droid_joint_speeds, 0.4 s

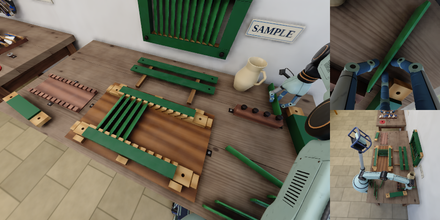R joints 13 47 44 3 79 70, 627 -146 19, 0 1 -100, 11 -99 -1, 31, tips 0 -24 146, 21 12 147, -20 12 147. Torso joints 194. Base. Head 23 56. Camera 42 238 517, 51 22 -83, 39 -92 0

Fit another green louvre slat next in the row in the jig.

[0.00, 0.00, 0.00, 0.00, 0.00, 0.00, 0.95, 0.000, 0.031, 0.001, -0.028, -0.015, 0.000, 0.027, -0.015, 0.000, 0.000, 0.000, 0.000, 0.000, 0.00, 0.00]
